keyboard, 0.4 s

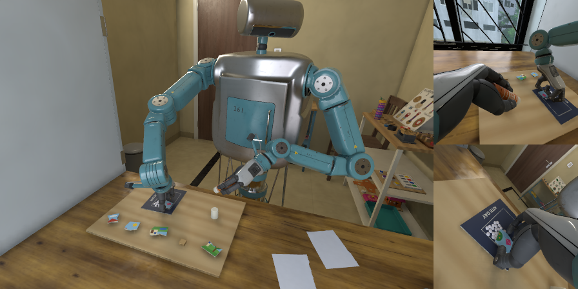R -165 528 662, 0 100 0, 16 0 99, 19, tips 16 22 107, 17 69 107, 6 44 67. L 37 422 639, -71 67 23, 31 0 95, 16, tips 16 -30 124, 23 -61 125, 7 -61 125. Base. Camera 1299, 1 39 92, 100 -3 0

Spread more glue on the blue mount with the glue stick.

R> z2 thumb 0 -2 1 index 0 4 1 L> x15
